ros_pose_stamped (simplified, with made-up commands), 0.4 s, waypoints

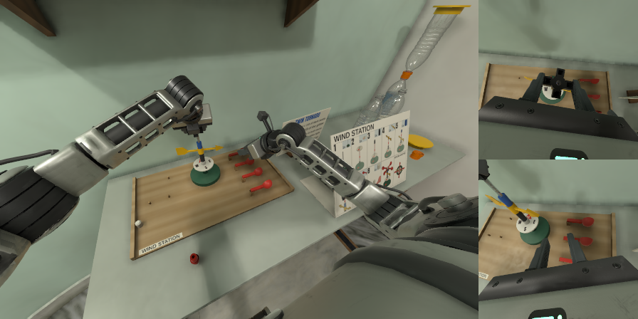R 518 -255 170, 72 25 -65, 33 -94 0, 35. L 602 -103 256, 63 -11 -77, -17 -98 0, 52. Base. Head -26 43. Camera 115 -36 548, 66 -32 -68, -43 -90 0
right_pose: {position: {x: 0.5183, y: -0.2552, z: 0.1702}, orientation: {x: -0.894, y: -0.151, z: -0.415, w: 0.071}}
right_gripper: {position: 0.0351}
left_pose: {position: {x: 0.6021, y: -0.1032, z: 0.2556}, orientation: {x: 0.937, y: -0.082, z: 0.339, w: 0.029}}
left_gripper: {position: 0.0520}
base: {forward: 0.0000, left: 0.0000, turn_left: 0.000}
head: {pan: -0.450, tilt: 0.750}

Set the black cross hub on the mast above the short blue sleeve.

right_pose: {position: {x: 0.5182, y: -0.2551, z: 0.1703}, orientation: {x: -0.894, y: -0.151, z: -0.415, w: 0.071}}
left_pose: {position: {x: 0.6061, y: -0.1081, z: 0.2457}, orientation: {x: 0.936, y: -0.082, z: 0.341, w: 0.030}}
left_gripper: {position: 0.0419}
base: {forward: -0.0001, left: 0.0000, turn_left: 0.000}
